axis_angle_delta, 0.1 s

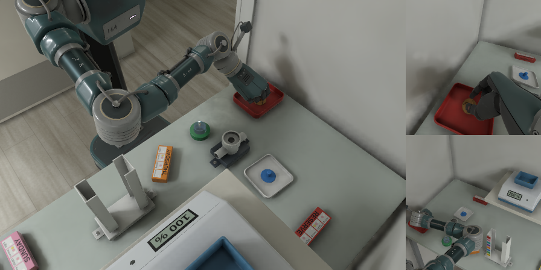R 505 186 45, 6 47 -88, 99 -13 0, 4, tips 15 33 125, 16 61 126, 7 44 66, -10 42 59, -21 40 53. Camera 800 -410 738, -38 43 -82, 75 66 -1

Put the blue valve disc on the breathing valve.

position: 0.9 -1.4 4.9; rotation: 0.10 -0.07 -0.99 4.0; gripper: 1.3; thumb: 0.0 -0.7 -0.1; index: -0.1 0.8 -0.1; middle: 0.0 0.0 0.4; ring: 0.0 -0.1 0.3; little: 0.0 -0.1 0.3
